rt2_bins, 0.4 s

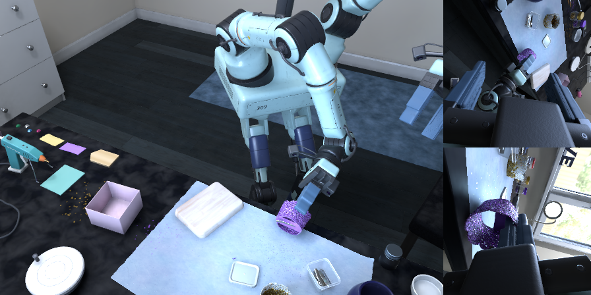R 470 -204 67, 61 -77 -17, 39 11 91, 5. L 486 26 264, 24 -58 -78, 0 -80 60, 88. Camera 920 -533 726, -71 22 -67, 30 95 0

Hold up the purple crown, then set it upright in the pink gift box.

0 128 127 137 131 126 125 236 135 129 129 121 127 129 16
